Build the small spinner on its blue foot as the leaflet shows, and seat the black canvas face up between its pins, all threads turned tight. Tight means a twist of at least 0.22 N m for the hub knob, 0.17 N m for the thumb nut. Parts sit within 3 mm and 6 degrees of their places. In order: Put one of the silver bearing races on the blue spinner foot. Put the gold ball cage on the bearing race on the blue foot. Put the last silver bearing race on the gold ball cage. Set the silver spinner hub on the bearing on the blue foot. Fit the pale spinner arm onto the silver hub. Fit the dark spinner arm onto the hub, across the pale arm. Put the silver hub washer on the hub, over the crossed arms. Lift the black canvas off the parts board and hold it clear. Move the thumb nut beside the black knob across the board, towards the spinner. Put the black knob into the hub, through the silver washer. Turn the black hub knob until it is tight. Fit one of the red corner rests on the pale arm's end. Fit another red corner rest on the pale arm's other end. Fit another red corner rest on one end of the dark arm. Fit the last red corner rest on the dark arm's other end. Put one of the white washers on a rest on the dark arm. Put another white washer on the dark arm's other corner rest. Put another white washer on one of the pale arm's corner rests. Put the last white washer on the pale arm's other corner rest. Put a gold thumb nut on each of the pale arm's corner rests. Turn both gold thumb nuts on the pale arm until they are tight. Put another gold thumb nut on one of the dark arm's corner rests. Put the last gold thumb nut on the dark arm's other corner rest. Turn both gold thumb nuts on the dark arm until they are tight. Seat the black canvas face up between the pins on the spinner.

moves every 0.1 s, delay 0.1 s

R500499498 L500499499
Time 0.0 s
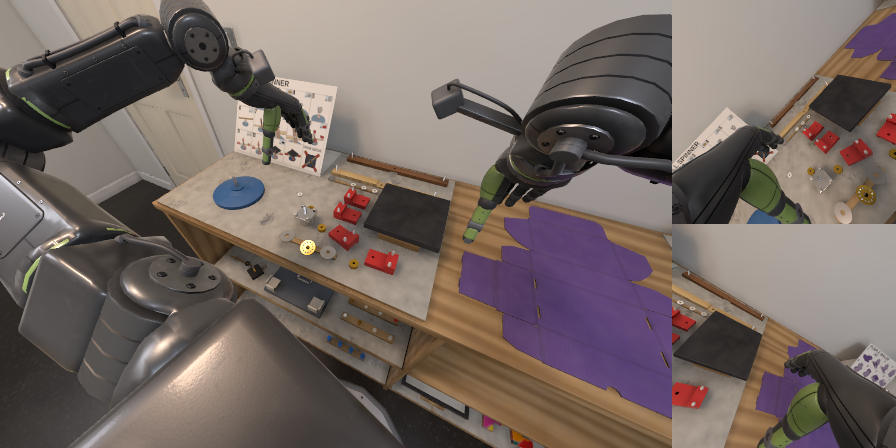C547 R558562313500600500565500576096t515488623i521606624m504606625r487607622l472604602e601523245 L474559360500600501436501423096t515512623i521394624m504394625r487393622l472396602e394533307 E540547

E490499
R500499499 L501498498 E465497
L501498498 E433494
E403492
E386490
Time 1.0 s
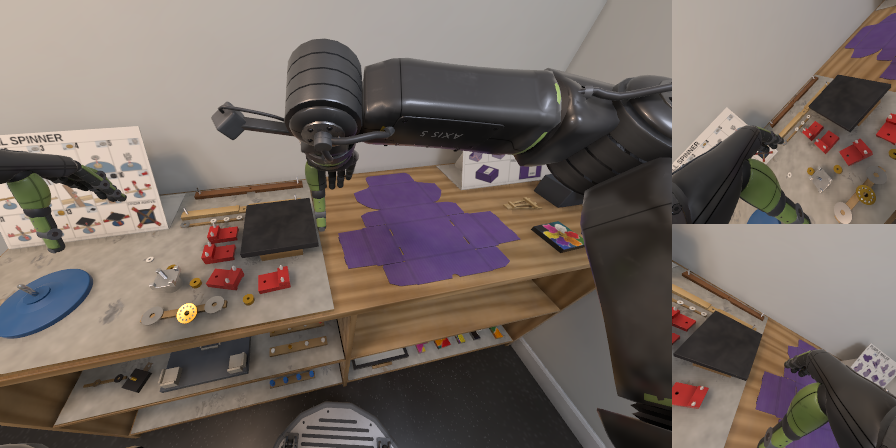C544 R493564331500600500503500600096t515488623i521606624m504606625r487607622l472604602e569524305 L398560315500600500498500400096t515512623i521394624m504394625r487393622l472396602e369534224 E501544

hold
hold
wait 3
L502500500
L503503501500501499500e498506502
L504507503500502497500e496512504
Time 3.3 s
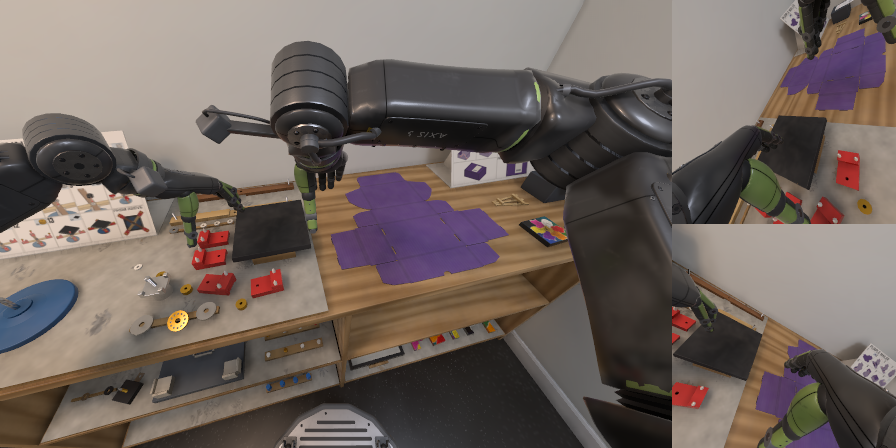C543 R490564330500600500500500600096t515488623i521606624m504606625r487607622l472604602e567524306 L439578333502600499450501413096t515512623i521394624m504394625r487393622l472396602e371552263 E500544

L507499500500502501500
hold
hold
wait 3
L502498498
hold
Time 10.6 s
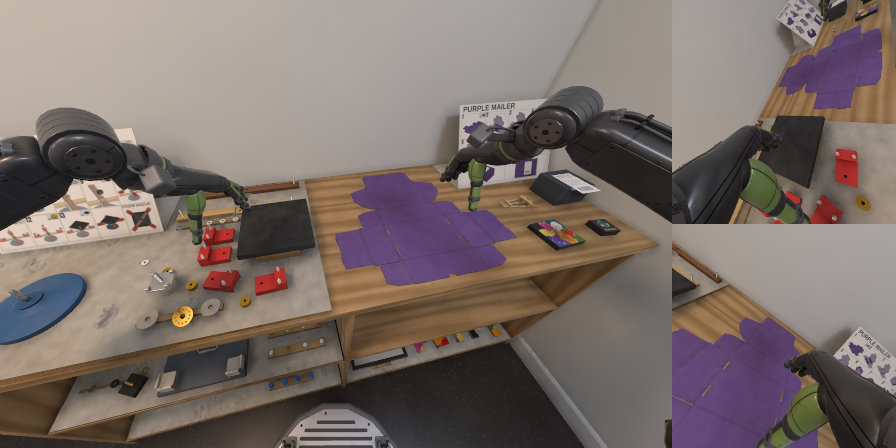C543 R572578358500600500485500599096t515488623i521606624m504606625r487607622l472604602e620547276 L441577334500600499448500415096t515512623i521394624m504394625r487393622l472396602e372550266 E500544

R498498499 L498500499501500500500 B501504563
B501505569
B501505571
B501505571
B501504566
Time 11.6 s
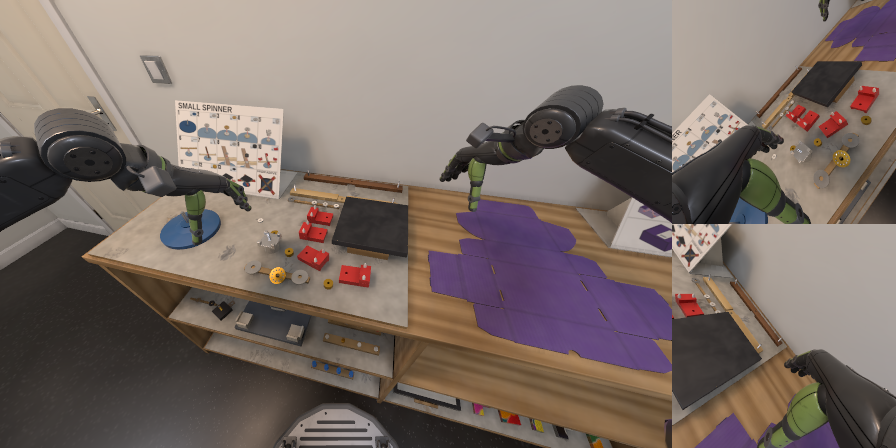C543 R572577358500600500485500599096t515488623i521606624m504606625r487607622l472604602e621547276 L441577333500600500448500415096t515512623i521394624m504394625r487393622l472396602e372550266 E500544

hold
hold
hold
hold
hold
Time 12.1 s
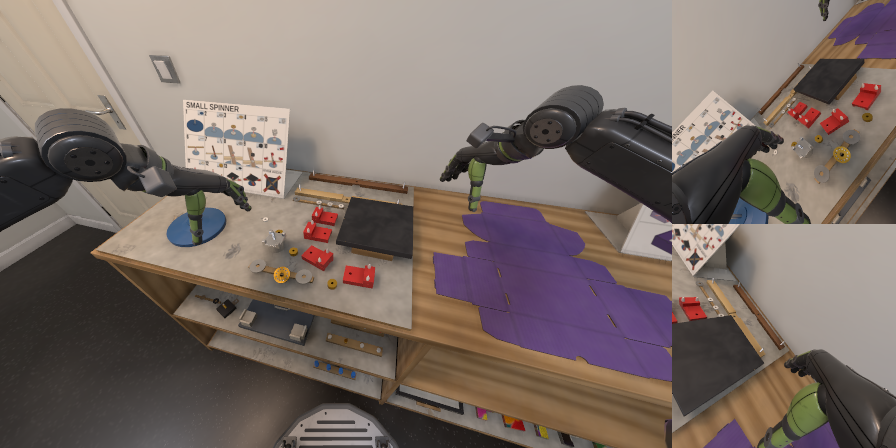C543 R572577358500600500485500599096t515488623i521606624m504606625r487607622l472604602e621547276 L441577334500600500448500415096t515512623i521394624m504394625r487393622l472396602e372550266 E500544

hold
Li501500500r500505501
Lm501500500r500528499l501515506
Li502500500m502500500r501560478l505546502
Lr502558452l507563477
Lr504533448l506546454
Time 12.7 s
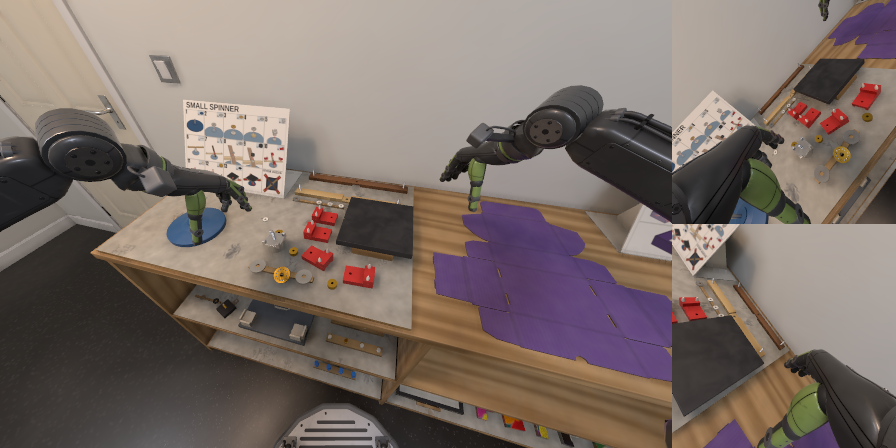C543 R572577358500600500485500599096t515488623i521606624m504606625r487607622l472604602e621547276 L441577334500600500448500415096t515512623i523395624m505394625r486442611l474429608e372550266 E500544

Lr502507467l503517460
Ll501500478
Lr500500498
L507499498500498500500t500491501i500512501m500509500r500500499
L523500497500492500500t500488501i500515501m500512500l500500499
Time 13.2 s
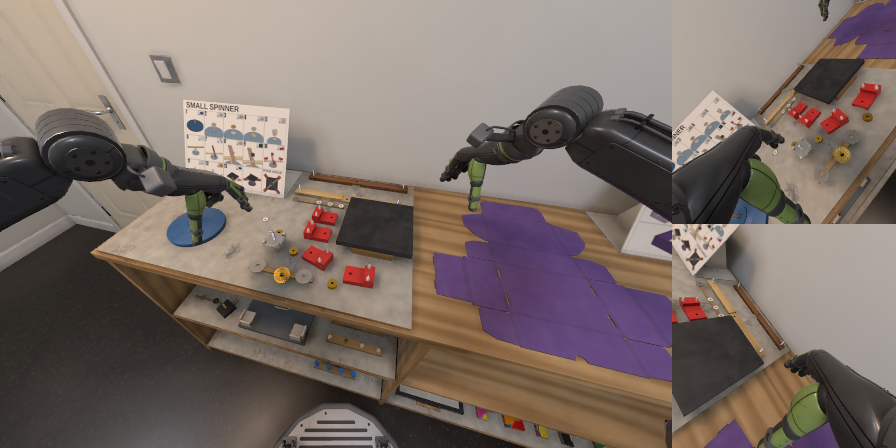C543 R572577358500600500485500599096t515488623i521606624m504606625r487607622l472604602e621547276 L441577334500600500448500414096t515512623i523395624m506394625r490460567l479461561e372550266 E500544

L540505495500484500500t500487501i501513500m500512500
L552514494500476500500t500488500i501511500m500512500
L555524494500471500500t500487500i500505500m500512500
L549536494500468500500t500495500i500505500m500510500
L541547494500467500500t500495500i500504500m500505500e555510551
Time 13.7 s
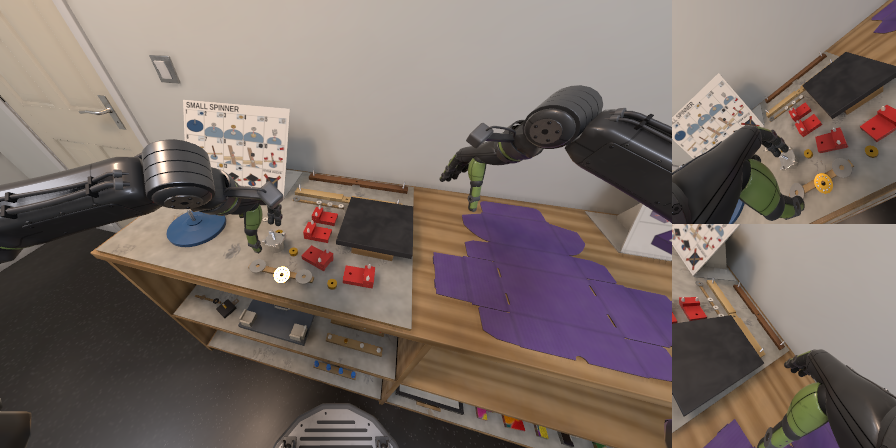C543 R572577358500600500485500599096t515488623i521606624m504606625r487607622l472604602e621547276 L465586332500600500485500401062t515491624i524415625m506415625r490460566l478461560e384548285 E500544

L530552495501470500500t500495500i500503500e550519540
Re500500500 L520549497501477500500t500499500m500501500e540525526
L512540497500486499500t500494500i500504500m500505500l500500499e525523514
L506528497500494499500t499500500i500501500m500501500
L501513498t500501500
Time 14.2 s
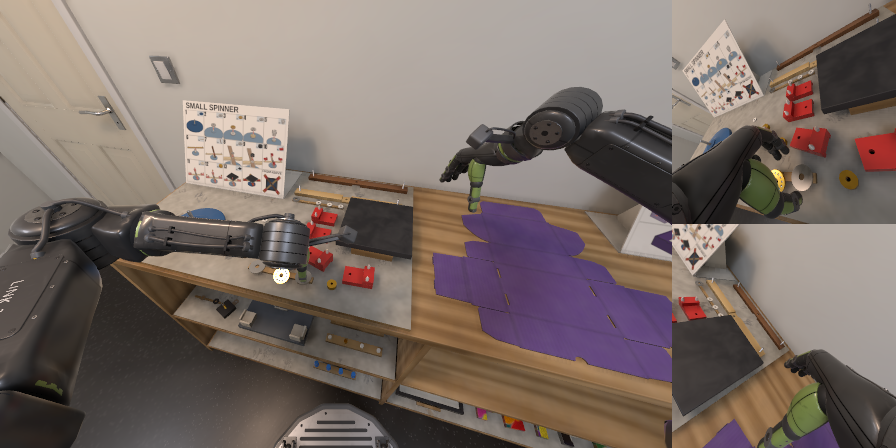C544 R571578358500600500485500599096t515488623i521606624m504606625r487607622l472604602e620547275 L478611330500600500527500404051t515486624i524420625m506420625r490460566l478461560e407558303 E500544

L500503499500500500500t500502500l501500500
hold
hold
hold
hold
L497498499
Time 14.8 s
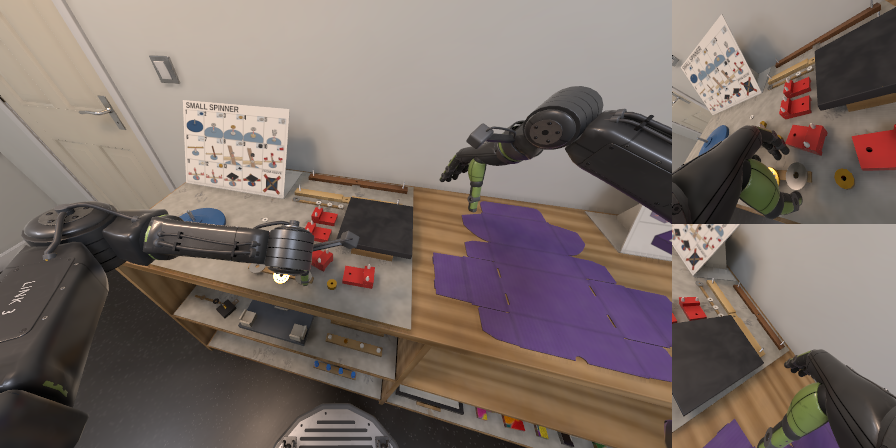C544 R571578358500600500485500599096t515488623i521606624m504606625r487607622l472604602e621547275 L478613330500600500527500404054t515488624i524419625m506419625r490460566l479461559e408560304 E500544

hold
L498499499
hold
hold
L500507500
L500514500
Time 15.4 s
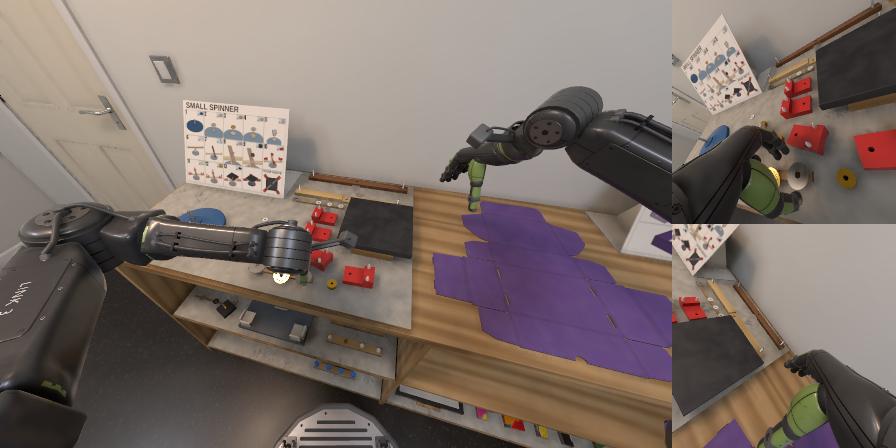C543 R571578358500600500485500599096t515488623i521606624m504606625r487607622l472604602e621547275 L478614330500600500527500404054t515488624i524419625m506419625r490460566l479461559e408560304 E500544

L500515499
L499513499
L499509499
L499505499
L499502499
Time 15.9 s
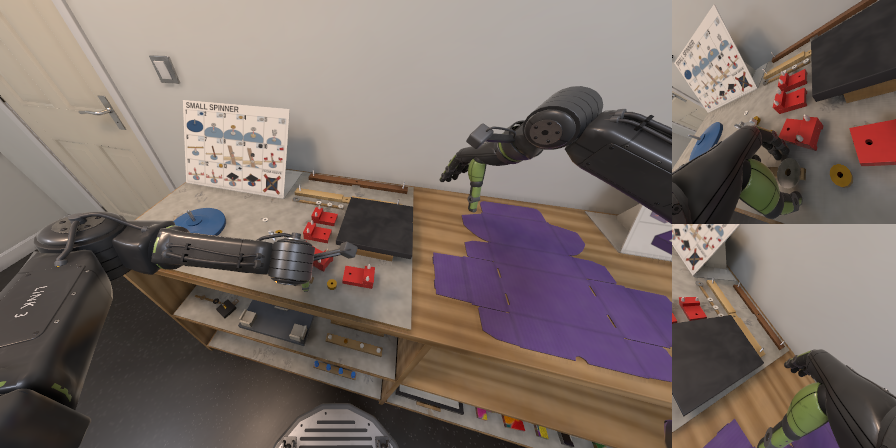C544 R571578358500600500485500599096t515488623i521606624m504606625r487607622l472604602e621547275 L478621330500600500527500404054t515488624i524419625m506419625r490460566l479461559e408564303 E500544

hold
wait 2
Lt500495500i500505500m500505500
hold
Lt500495500i500505500m500505500
Lt500496500i500505500m501505500
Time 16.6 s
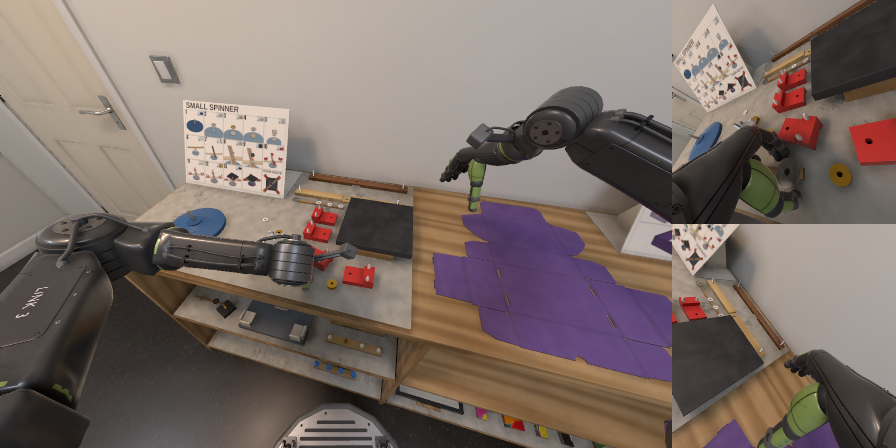C544 R571578358500600500485500599096t515488623i521606624m504606625r487607622l472604602e621547275 L478621330500600500527500404047t515484625i524422625m506422625r490460566l479461559e408565303 E500544

Lt500496500i500505500m501505500
Lt500496500i500505500m500505500
Lt500496500i500505500m500505500
Lt500501500i500505500m500501500
Lt500497499i500501499m500501499
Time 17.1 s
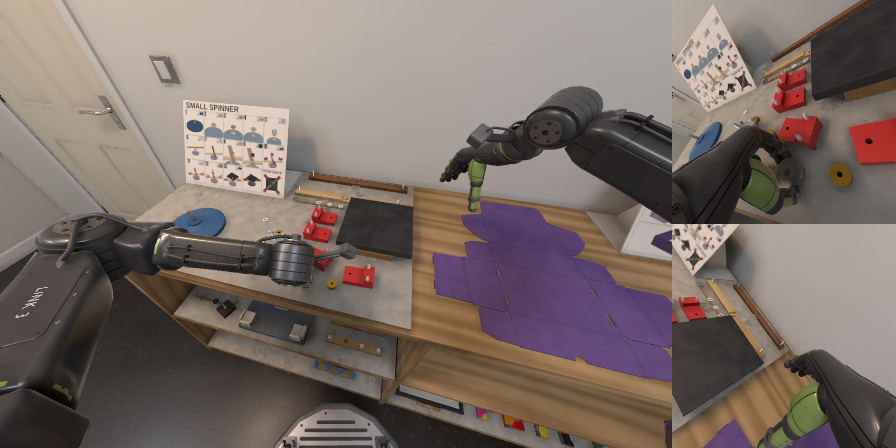C544 R571578358500600500485500599096t515488623i521606624m504606625r487607622l472604602e621547275 L478621330500600500527500404036t515480625i524429626m506429626r490460566l479461559e408565303 E500544

Lt501492498i499502499m500503498r500500499l500500499
Lt501487498i499503499m500505498r500500497l500500497
Lt501491499m500504499
L499497499r500500497l501500497
L499493499r500500497
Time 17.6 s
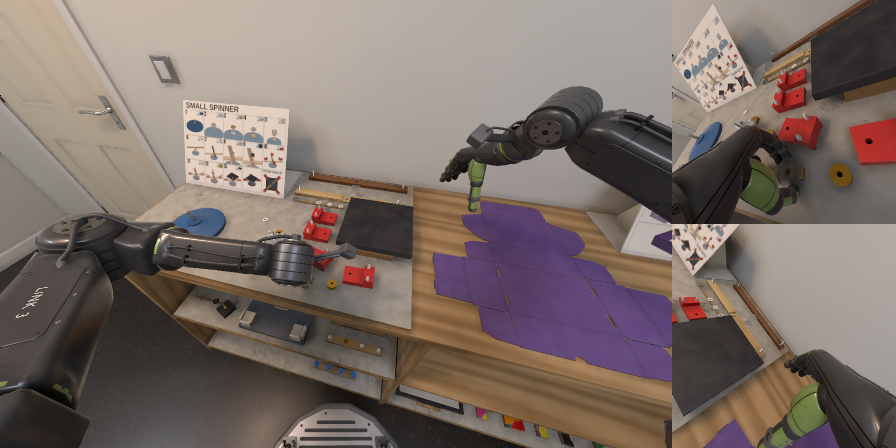C544 R571578358500600500485500599096t515488623i521606624m504606625r487607622l472604602e621547275 L478621330500600500527500404034t515478624i524429625m506429625r490460564l479461557e408565303 E500544

L499487500r500500497l501499498
L499479500r500500497l500500498e500488501
L499477499r500500497l500500498e500487501
L499481499t500491498i500505499m500505499l500500498e501489501
L500488499r500499498l500499498e501493501
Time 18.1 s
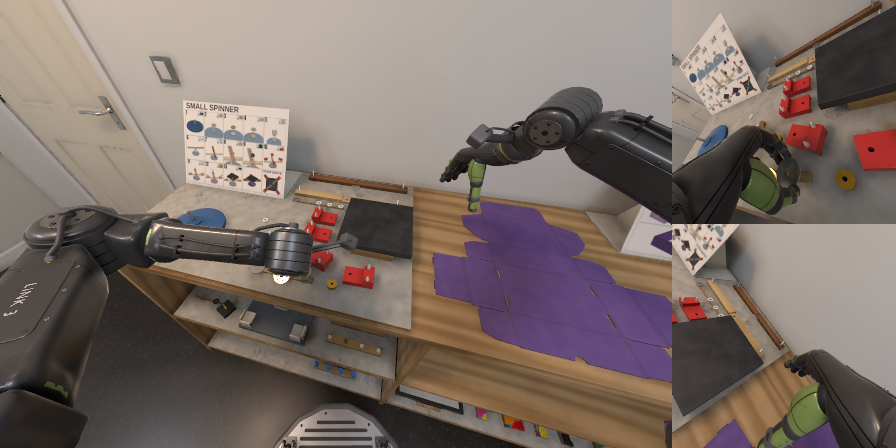C544 R571578358500600500485500599096t515488623i521606624m504606625r487607622l472604602e621547275 L478614330500600500527500404034t515479624i524429625m506429625r491460559l479460554e408561304 E500544

hold
L499498499i499505499r499499498l500499499
Lt501490498r499499499l500499499
hold
L493494502r500498499
L482484508i499506499
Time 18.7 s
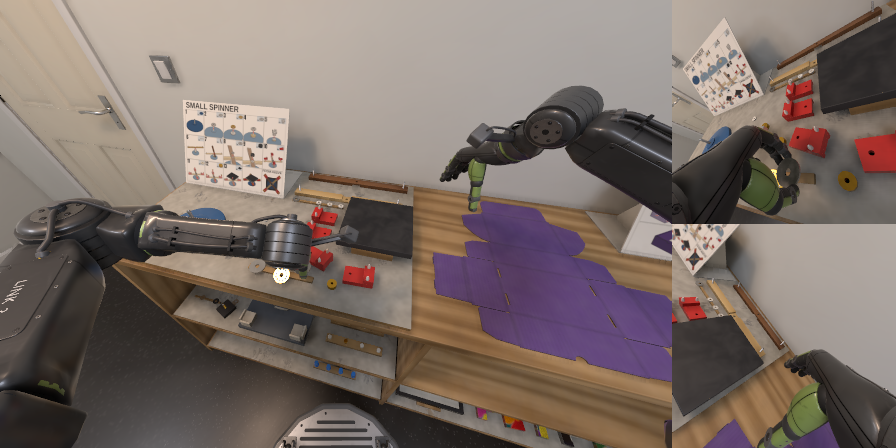C544 R571578358500600500485500599096t515488623i521606624m504606625r487607622l472604602e621547275 L478611330500600500527500404034t515478624i524430625m507429625r490459557l478459551e408558304 E500544

L469478515
L457478521t501489498m500505498
L449482525
L447486526501499500500e467493471
L447489527e470494471
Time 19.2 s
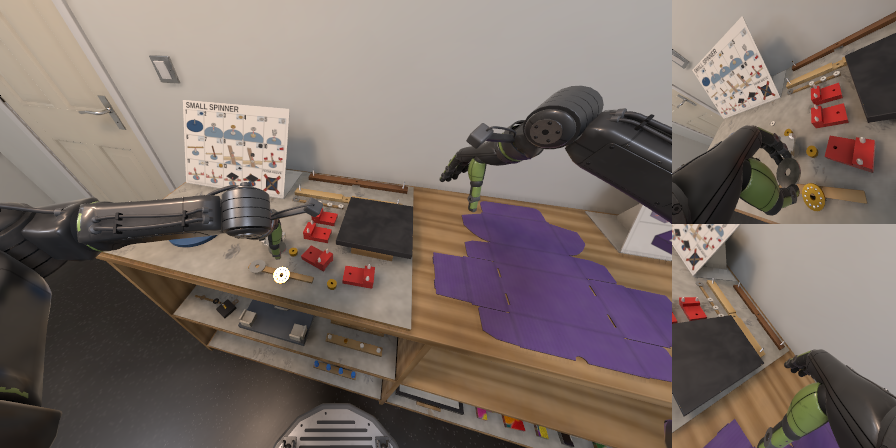C543 R571578358500600500485500599096t515488623i521606624m504606625r487607622l472604602e621547275 L460601340500600500527500404034t515478624i524430625m507430625r490457556l478458551e393554294 E500544

L448492527e475496473
L447494527
L447495526
L447496526
L447498527501500501500
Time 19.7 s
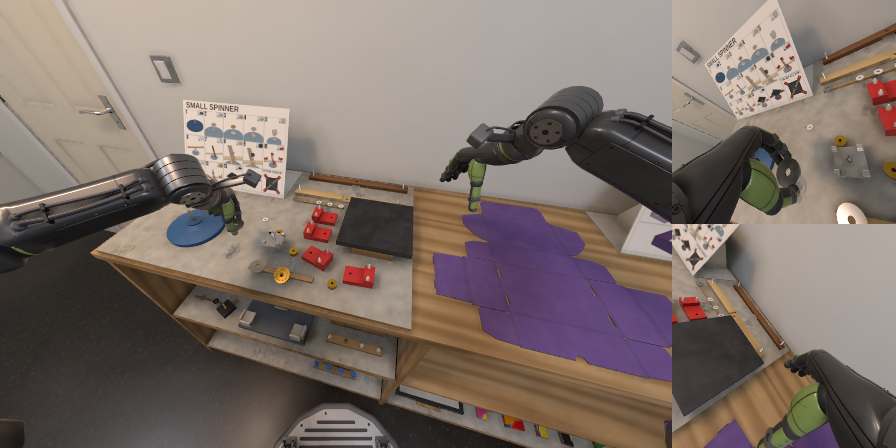C543 R572578358500600500485500599096t515488623i521606624m504606625r487607622l472604602e621547275 L431597355500600500528500404034t515478624i524430625m507430625r490457556l478458551e380552279 E500544

L447500527
L447501527e498499495
L449502526
L452504524
L460507520
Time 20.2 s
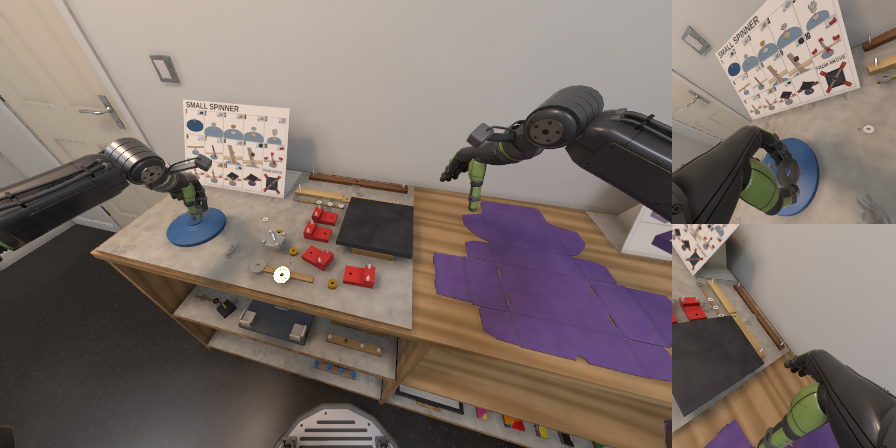C544 R572577358500600500485500599096t515488623i521606624m504606625r487607622l472604602e621547275 L402598370500600501528501404034t515478624i524430625m507430625r490457556l478458551e377553276 E500544

L470508515
L483507508
L494503503
hold
hold
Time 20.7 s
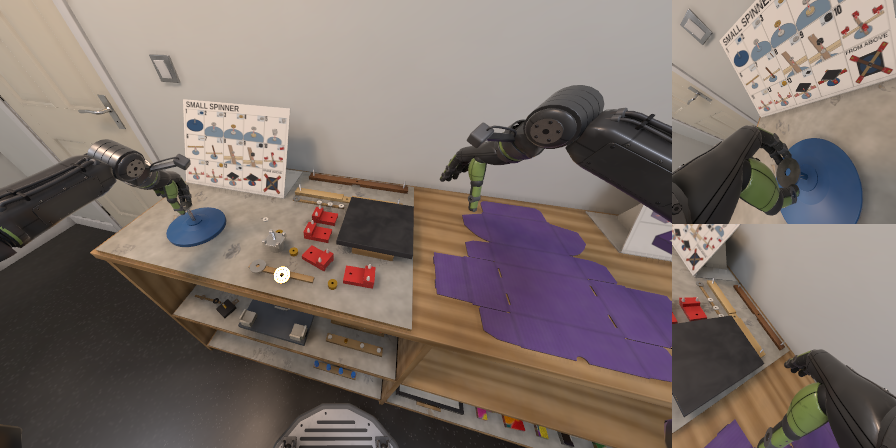C544 R572577358500600500485500599096t515488623i521606624m504606625r487607622l472604602e621547275 L388602377500600501528501404034t515478624i524430625m507430625r490457556l478458551e379555278 E500544

hold
hold
hold
L502499499
hold
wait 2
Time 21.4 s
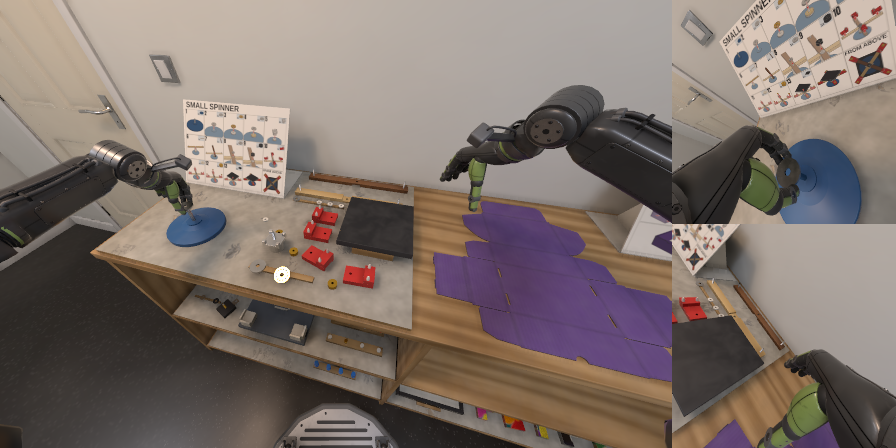C544 R572577358500600500485500599096t515488623i521606624m504606625r487607622l472604602e621547275 L388602377500600501528501404034t515478624i524430625m507430625r490457556l478458551e379555278 E500544

L501502499500500499500
L501505500500500497500
L501506500
L500504499
L500504499
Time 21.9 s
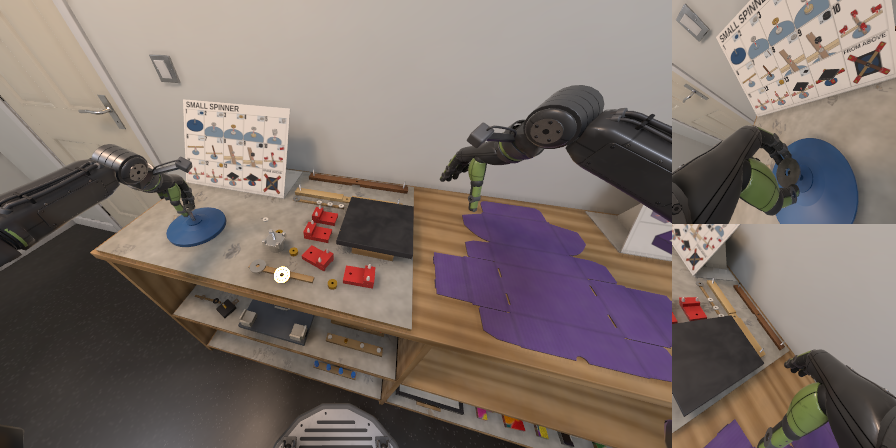C544 R572577358500600500485500599096t515488623i521606624m504606625r487607622l472604602e621547275 L388605377502600501528500404034t515478624i524430625m507430625r490457556l478458551e379556278 E500544

L500505499
L501508499
L501511498
L500514498
L500516499
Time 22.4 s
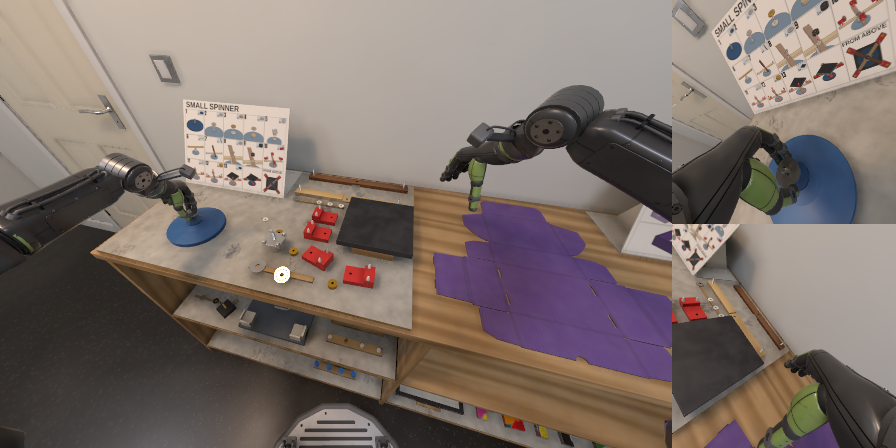C544 R572577358500600500485500599096t515488623i521606624m504606625r487607622l472604602e621547275 L388609377502600501528500404034t515478624i524430625m507429625r490457556l478458551e379558278 E500544

L501513499
L501508499
L501505498
L500505498500500500500
hold
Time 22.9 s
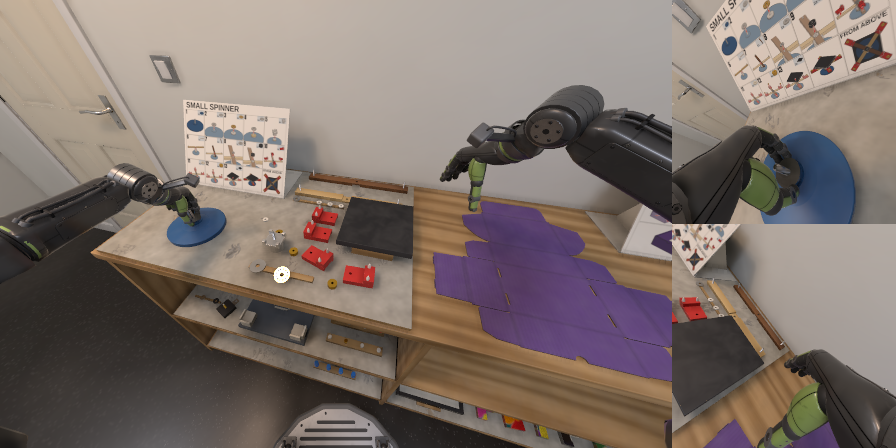C543 R572577358500600500485500599096t515488623i521606624m504606625r487607622l472604602e621547276 L388614378502600502528501404034t515479624i524430625m507430624r490457556l478458551e379560279 E500544

Lt502489498m499504501
hold
L500504498
L500499499500500500500
hold
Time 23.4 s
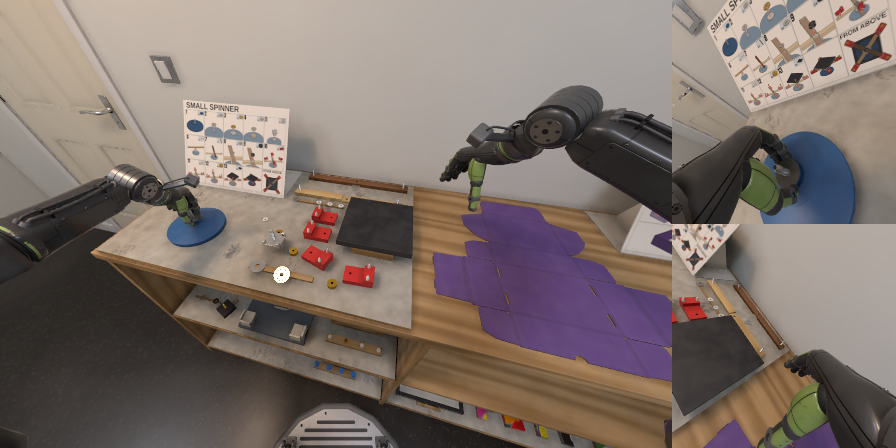C543 R572577359500600500485500599096t515488623i521606624m504606625r487607622l472604602e621547276 L388614378502600503528502404034t515479624i524430625m506431624r490457556l478458551e379560278 E500544

L499500500
hold
hold
Lt501489498
L500500499t501495499i500503499m500501499
L501502498499500500500t500501500i500499500m500499500
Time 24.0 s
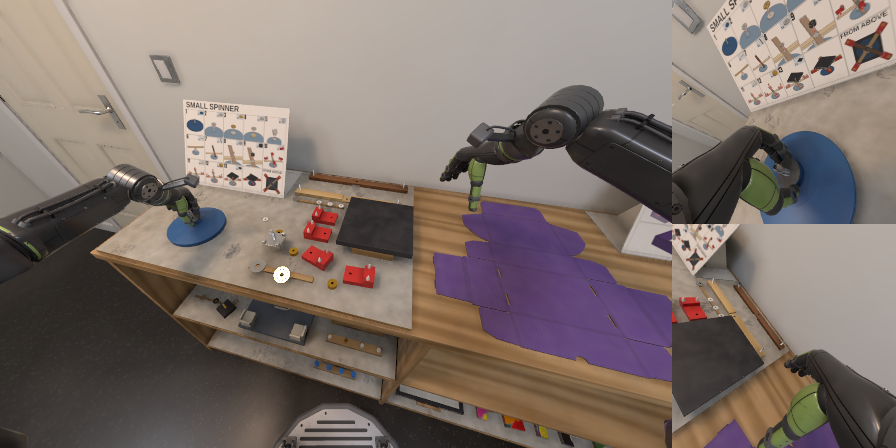C543 R572577358500600500485500599096t515488623i521606624m504606625r487607622l472604602e621547276 L388614378502600502528502404034t515479624i524430625m506430625r490457556l478458551e379560278 E500544

L501503498t500502500i500497500m500498500
Lt500504500i500496500m500496500
L500502498t500510500i500489500m500488500r500501502l500501501
L500501498t500510500m500487500r500501504l500501503
Lt500505500i500494500m501488500r500503505l501503504
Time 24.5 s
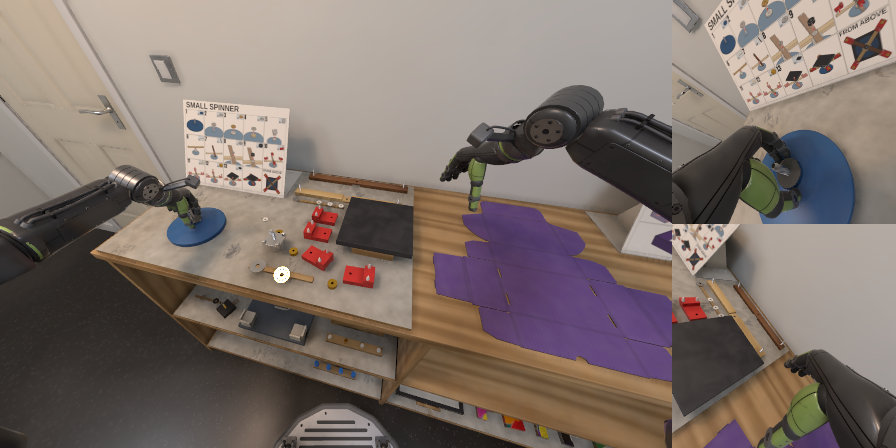C543 R572577358500600500485500599096t515488623i521606624m504606625r487607622l472604602e621547276 L388615377502600502528501404049t515486624i524422625m506422625r490458557l478459552e379560278 E500544

Lt500499500i500499500m501496500r500501506l501501505
L500497499t500498500m501502500
L500495499r500499503l500500503
L500487499m500503500r500500502
L501477499l500500502
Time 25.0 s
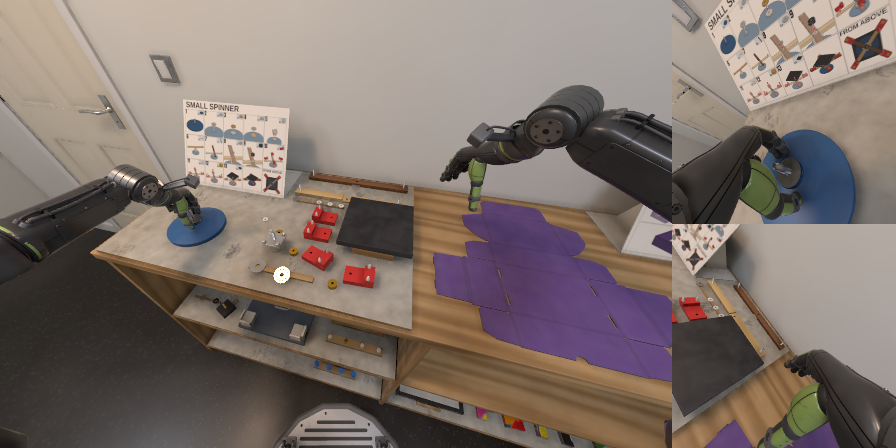C544 R572577358500600500485500599096t515488623i521606624m504606625r487607622l472604602e621547275 L388614377502600501528501404055t515488624i524419625m507418625r490459564l479461558e379560278 E500544

L501472499r500501501
L501474499r500501501
L500482499
L500491499
hold
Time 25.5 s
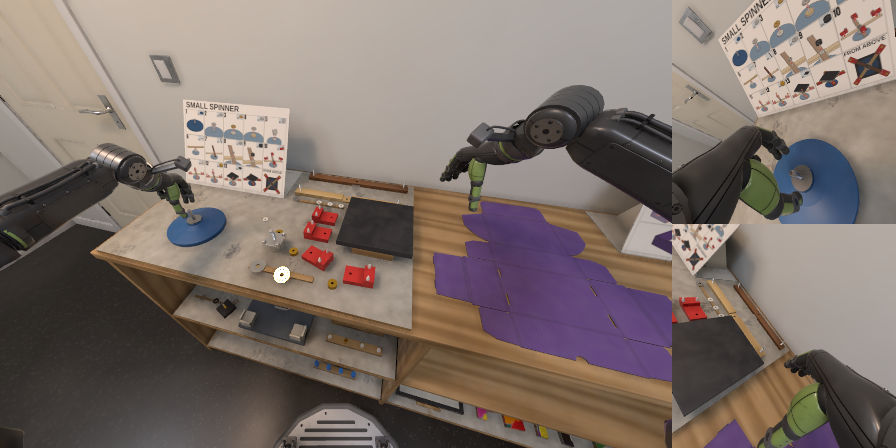C543 R572577358500600500485500599096t515488623i521606624m504606625r487607622l472604602e621547275 L388603377502600502528501404055t515488624i524419625m507418625r490460566l479461559e379557278 E500544

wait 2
Lt500501500i500498500m500501500
Lt500506501i498492501m499513495
Lt500515501i495484501m498532477
Lt500520499i494481499m499535458
Lt500517498i494485497m502522462
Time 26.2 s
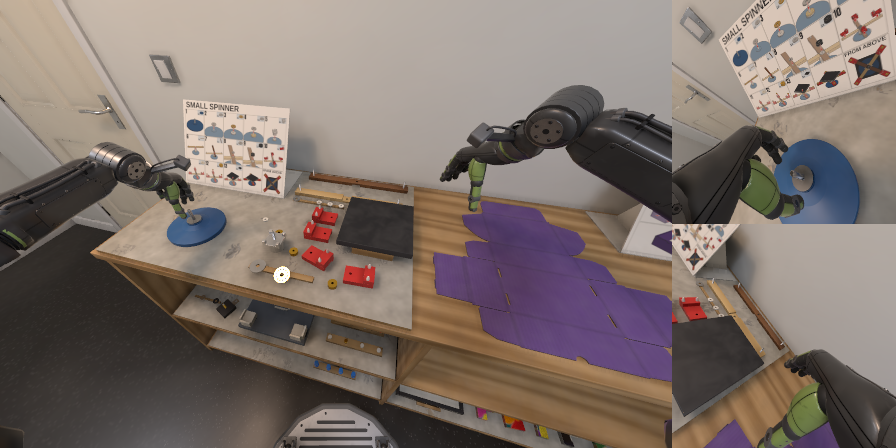C544 R572577358500600500485500599096t515488623i521606624m504606625r487607622l472604602e621547275 L388603377502600501528501404058t515495625i522409627m504435617r490460566l479461559e379556278 E500544

Lt500510498m501507477
Li498497499m500502492
Lm500500494
hold
Lt500498500i499501500
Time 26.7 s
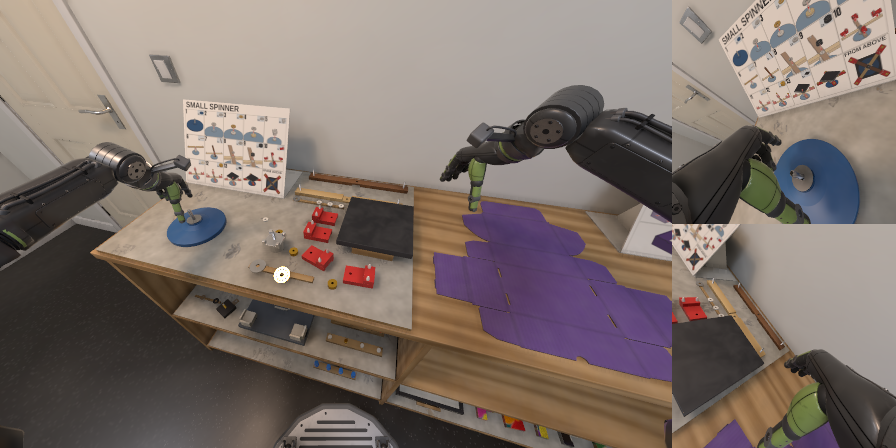C544 R572577358500600500485500599096t515488623i521606624m504606625r487607622l472604602e621547275 L388603377502600501528501404071t515512623i516394624m506457577r490460566l479461559e379556278 E500544

L508499495500506501500t500485501i499511502
L519499488499516503500t500484500
L528499483499526505500t500486495i500515496
L531499481500532506500t500489489i500511493
L531499481501535507500t500496494i500512485e494498490
